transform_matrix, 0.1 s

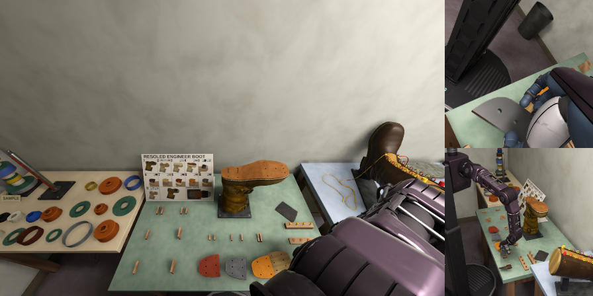R 65 -416 97, -1 -3 -100, 7 100 -3, 21, tips 13 15 91, 14 61 92, 5 37 56, -8 35 50, -18 34 46. Base. Camera 123 -46 823, 66 -38 -65, -50 -87 0
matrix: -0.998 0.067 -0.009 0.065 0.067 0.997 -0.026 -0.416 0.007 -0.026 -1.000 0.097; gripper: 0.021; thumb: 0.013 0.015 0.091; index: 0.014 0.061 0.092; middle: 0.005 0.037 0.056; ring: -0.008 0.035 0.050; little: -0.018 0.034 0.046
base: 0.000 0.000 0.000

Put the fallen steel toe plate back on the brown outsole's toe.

matrix: -0.995 -0.103 -0.008 0.074 -0.103 0.994 -0.033 -0.426 0.011 -0.032 -0.999 0.128; gripper: 0.006; thumb: 0.014 0.026 0.088; index: 0.016 0.050 0.088; middle: 0.005 0.038 0.055; ring: -0.009 0.036 0.048; little: -0.018 0.034 0.045
